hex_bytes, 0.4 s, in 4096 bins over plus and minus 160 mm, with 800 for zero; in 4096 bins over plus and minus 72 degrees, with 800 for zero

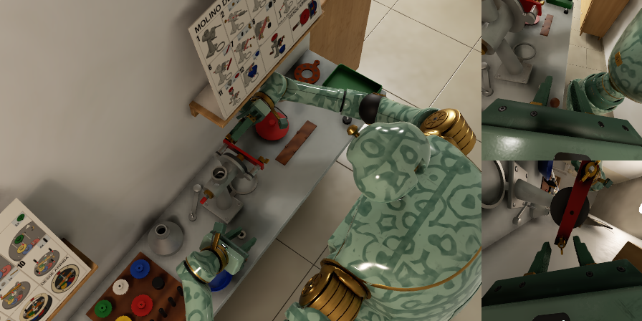R -114 1365 806, -61 1 -79, 41 -85 -33, 44. L -82 1382 518, 50 61 62, 78 0 -63, 37. Base. Camera 2315, -6 88 47, 100 7 0

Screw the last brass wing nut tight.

7F87FC8037FE7F57D3FFE800800800800800800AAA800800800
